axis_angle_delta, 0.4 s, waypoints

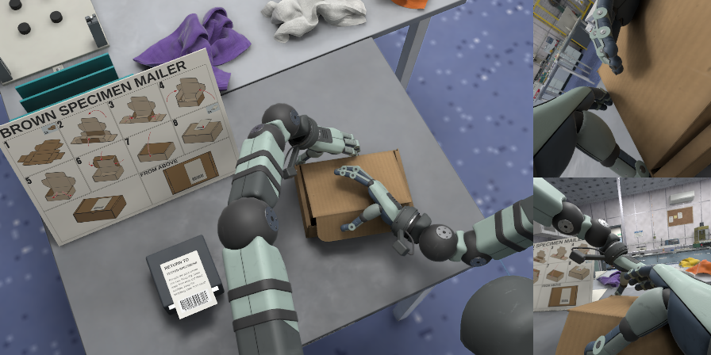R 486 34 105, 21 90 -38, 92 -6 38, 81, tips 13 -16 100, 18 94 101, 4 95 102, -11 95 100. L 598 35 52, 0 0 -100, 2 100 0, 81, tips 13 21 97, 13 -100 97, 3 -100 99, -10 -100 96. Base. Camera 48 233 1287, 40 -5 -92, -16 -99 -2

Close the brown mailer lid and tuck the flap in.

right position: 0.2 0.1 1.5; rotation: -0.98 -0.16 -0.09 9.0; thumb: 0.0 0.1 0.1; index: 0.0 0.0 0.0; middle: 0.0 0.0 0.0; ring: 0.0 0.0 0.0
left position: 0.2 0.0 -0.1; rotation: 0.73 0.45 0.52 0.3; thumb: 0.0 0.0 0.0; index: 1.0 0.0 0.0; middle: 0.0 0.0 0.0; ring: 0.0 0.1 0.0
base: 0.0 0.0 0.0
